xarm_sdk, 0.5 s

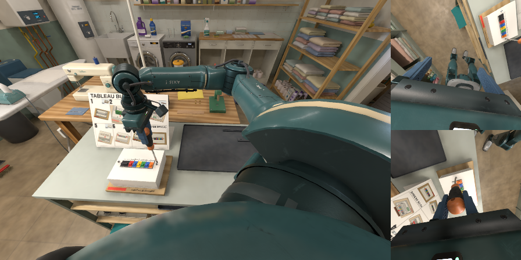R 444 -173 268, 0 1 -100, -63 78 1, 32. L 341 161 462, 0 1 -100, 0 -100 -1, 109. Base. Head -45 44. Camera 87 -58 626, 51 -51 -70, -71 -71 0
right.set_servo_cartesian([444.0, -172.8, 268.1, 179.7, 0.5, -140.8])
right.set_gripper_position(251)
left.set_servo_cartesian([341.3, 160.8, 462.4, -179.7, 0.1, 0.1])
left.set_gripper_position(845)
base.move(0.0, 0.0, 0.0)
head.move(-45.1, 44.3)

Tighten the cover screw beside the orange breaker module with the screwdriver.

right.set_servo_cartesian([443.6, -169.6, 259.9, 179.7, 0.5, -141.0])
right.set_gripper_position(0)
left.set_servo_cartesian([341.2, 160.8, 462.3, -179.7, 0.1, 0.1])
